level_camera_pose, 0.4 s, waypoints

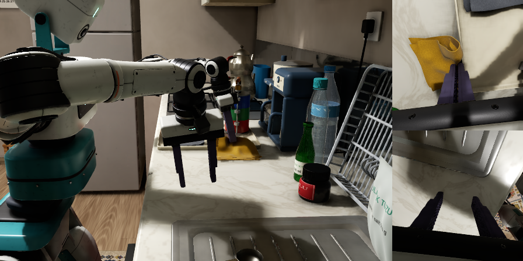R 5 347 766, 9 96 28, -99 13 -12, 60. L 131 394 1213, 23 97 1, -6 0 100, 3. Base. Camera 446, 0 29 96, 100 0 0
R501587441509596528401513488060 L533599553523597501494500600003 B500500500

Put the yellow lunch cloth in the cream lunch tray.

L532600571529595508495493600005
